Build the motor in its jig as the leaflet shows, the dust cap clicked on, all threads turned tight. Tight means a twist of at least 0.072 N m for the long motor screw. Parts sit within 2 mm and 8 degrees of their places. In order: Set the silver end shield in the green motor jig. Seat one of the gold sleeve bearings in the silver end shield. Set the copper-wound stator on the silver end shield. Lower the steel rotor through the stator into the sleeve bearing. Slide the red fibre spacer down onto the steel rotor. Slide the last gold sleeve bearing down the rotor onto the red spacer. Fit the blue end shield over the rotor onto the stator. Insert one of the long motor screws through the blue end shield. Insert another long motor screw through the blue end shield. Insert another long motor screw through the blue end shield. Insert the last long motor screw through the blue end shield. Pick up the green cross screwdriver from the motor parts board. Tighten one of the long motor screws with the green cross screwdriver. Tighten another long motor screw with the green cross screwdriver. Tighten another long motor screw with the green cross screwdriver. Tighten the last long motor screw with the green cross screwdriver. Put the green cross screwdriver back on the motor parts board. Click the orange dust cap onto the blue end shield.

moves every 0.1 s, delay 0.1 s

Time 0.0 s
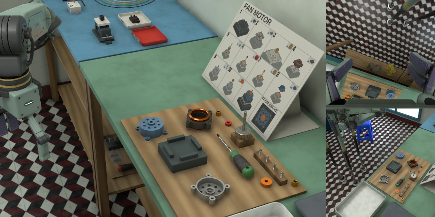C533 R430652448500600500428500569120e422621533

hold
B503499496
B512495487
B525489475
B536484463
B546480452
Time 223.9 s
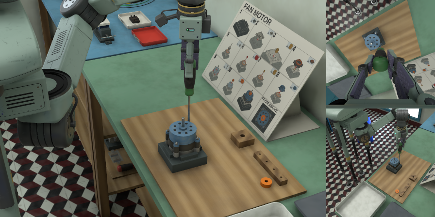C533 R517647522500600500514500599031e446625562

R500502500500503500500
hold
hold
R500498500500494500500
R500494500500485500500
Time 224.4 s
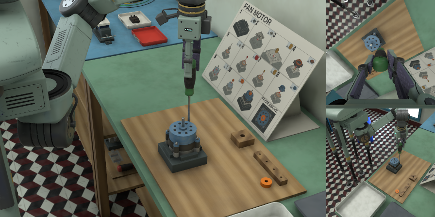C533 R517647522500600500519500598031e446624561

R500494499500468500500
R500497499500451500500e482472488
R500499499500443500500e483474488
R500500499500442500500e492487493
R501500499500441500500e499497498
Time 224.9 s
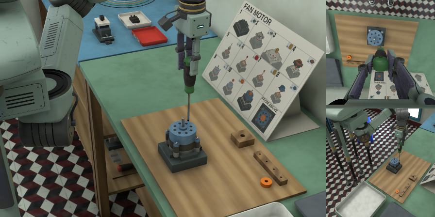C533 R517645521500600500445500583031e440614557

R502500499500442500500e501500500
R502499499500442500500e502501501
R501500500500441500500e503502501
R501500501500443500500e500499499
R501500501500441500500e499498498
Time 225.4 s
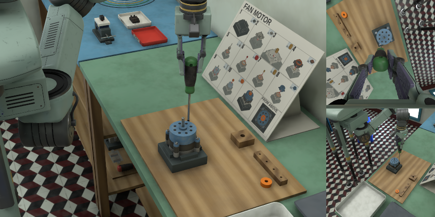C533 R518645521500600500400500501031e440614557

R501499500500442500500e500499499
R501500500500443500500e501500500
R501500501500442500500e502501501
R501500502500442500500e502503502
R500500502500441500500e500500500
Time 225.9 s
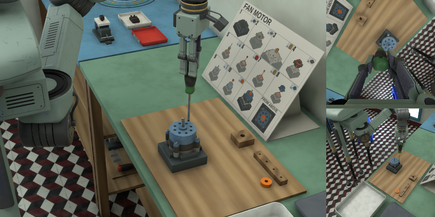C533 R518645521500600500463500407031e440613556

R500500501500442500500e499498498
R499499501500441500500e499498499
R499499501500442501500e500500500
R499500501500442501500e500501501
R499500501500441500500e499500500
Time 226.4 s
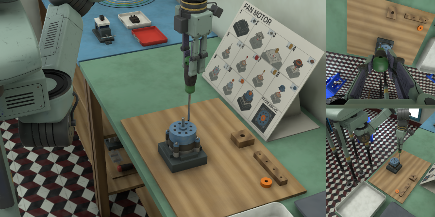C533 R518645522500600500565500424031e440613556

R499500501501442500500e498499500
R498501500500446500500e497498498
R499504500500465500500
R500506500500491500500
R501505500500523500500
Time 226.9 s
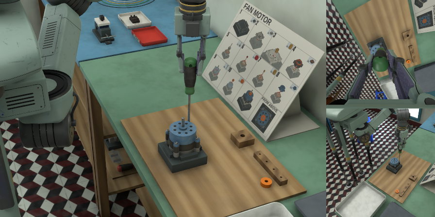C533 R518646522500600500600500498031e438612556

R501502500499547500500
R502502500499557500500e517525512
R501502499499559500500e513517508
R501502499500561500500e509512505
R501502499499560500500e505507502
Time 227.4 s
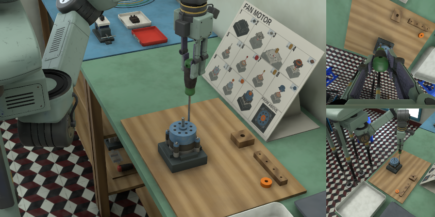C533 R518647522500600500561500421031e444621560

R501502499499561500500e501501500
R500502498500561500500e500500500
R500502498500561500500e500500500
R500502499499560500500e502503501
R499502499499560501500e503503501
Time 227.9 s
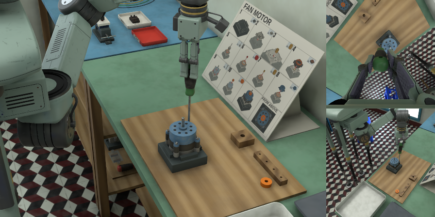C533 R518647521500600500455501410031e445622561

R499502499500560500500e499500500
R498502499500561500500e497498499
R498502500500560500500e500502501
R498502500500560500500e501504502
R499502500500560501500e500500500
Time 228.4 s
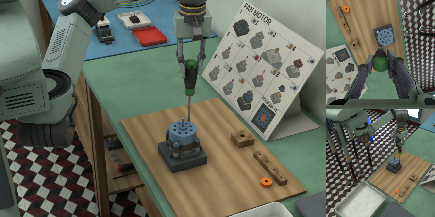C533 R518647521501600500400501500031e445623561

R499502500500561501500e498498499
R499502501500560500500e498500500
R498502501500560500500e498502501
R499502502500560500500e501505502
R500502502500560500500e501504502
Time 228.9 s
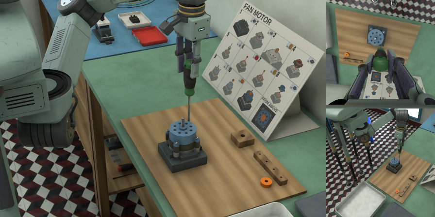C533 R517647521500600500456500590031e445623561

R500502501500556500500e506509503
R500502501500535500500
R500502500500513500500
hold
hold
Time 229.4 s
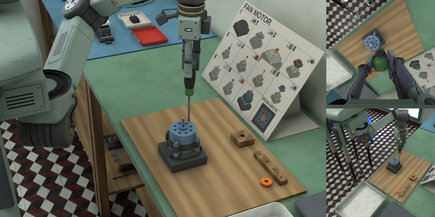C533 R517647522500600500520500598031e447627562

R500498500500494500500
R500494500500485501500
R500494499500468500500
R501497498500451500500e482472489
R500499499500444500500
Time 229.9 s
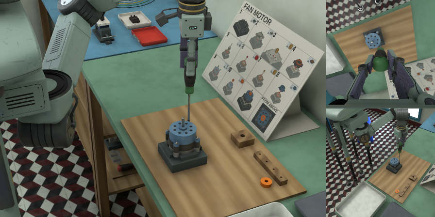C533 R517645521500600500485500599031e445622561

R501499499500442500500e487480490
R501500499500441500500e496494497
R502500500500443500500e501501501
R501500500500441500500e502501501
R501500500500441500500e499497498
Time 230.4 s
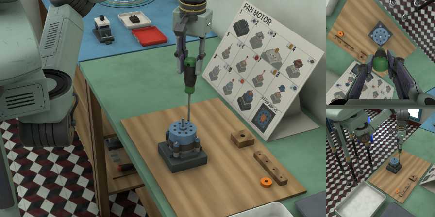C533 R518645521500600500405500533031e440614557

R501500500500442500500e499497498
R502499500500443500500e501500500
R502499500500443500500e502502501
R501500501500442500500e502502501
R500500502500443500500e501502501
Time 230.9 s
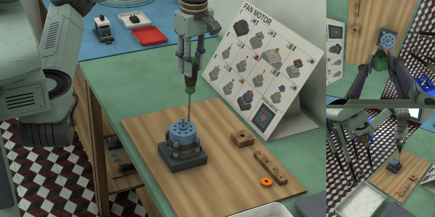C533 R518645521500600500427500431031e440613556

R500500502500442500500e498497499
R500500501500442500500e498497498
R500500501500441500500e500500500
R500500501500442500500e502502501
R499500501500441501500e502502501
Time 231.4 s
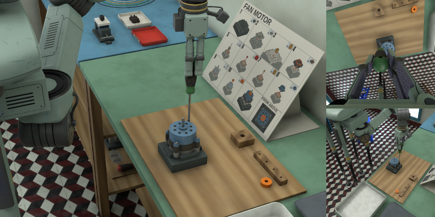C533 R518645522500600500527500404031e440613556

R499500501500441501500e498497498
R499499501500441500500e497497498
R498499501501441500500e498500500
R498501500500445500500e501505503
R499504500500466500500e502507504
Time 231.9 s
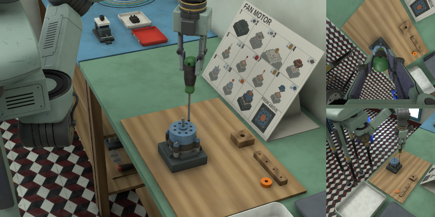C533 R518645522500600500598500480031e439613556

R500507500500492500500
R501505500500520500500
R501502500500542500500e511516508
R502502500500551500500
R502502499500553500500e510516507
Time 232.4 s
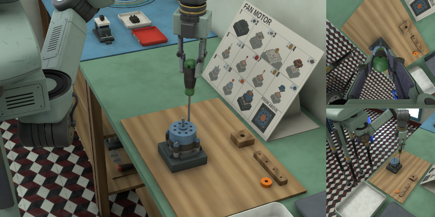C533 R518647522500600500591500459031e442619559

R501502499499554500500e506508503
R501502499499554500500e502503501
R501502499499554500500e499500500
R501501499499554500500e499498499
R500502499499554500500e502503501
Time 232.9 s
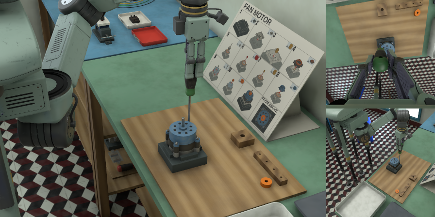C533 R518647522500600500516500401031e445622561

R500502498500555500500e502503501
R499502498500554500500e500500500
R499502499499554500500e500502501
R499502499499555501500e500502501
R499502499500553501500e498498499
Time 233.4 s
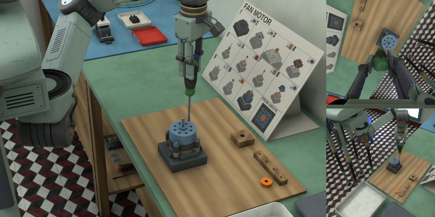C533 R518647521500600500427501432031e445622561

R499502499500534501500e496496499
R500502500500514500500
hold
hold
R500502500500497500500
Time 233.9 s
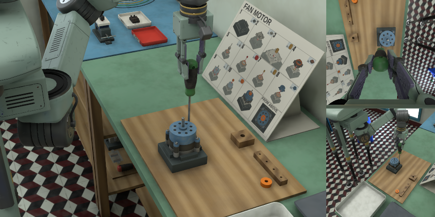C533 R518647521500600500407500464031e445621560

R500502500500492500500
R500502500500493500500
R500499500
R500489500
R500475500
